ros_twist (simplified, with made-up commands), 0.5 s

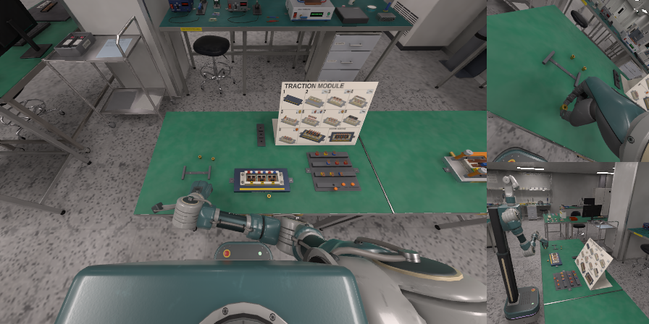R 329 176 28, 1 1 -100, 100 1 1, 3, tips 15 34 125, 16 59 126, 6 44 69, -10 41 61, -22 40 56. Base. Head 0 60. Camera 118 -1 690, 50 0 -87, 0 -100 0

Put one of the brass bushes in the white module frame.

twist: {linear: {x: 0.027, y: -0.084, z: 0.101}, angular: {x: 0.00, y: 0.00, z: 0.00}}
gripper: {position: 0.001}
thumb: {thumb_x: 0.000, thumb_y: 0.000, thumb_z: 0.000}
index: {index_x: 0.000, index_y: 0.000, index_z: 0.000}
middle: {middle_x: 0.000, middle_y: 0.000, middle_z: 0.000}
ring: {ring_x: 0.000, ring_y: 0.000, ring_z: 0.000}
little: {little_x: 0.000, little_y: 0.000, little_z: 0.000}
cmd_vel: {linear: {x: 0.000, y: 0.000}, angular: {z: 0.000}}
head: {pan: 0.00, tilt: 0.00}
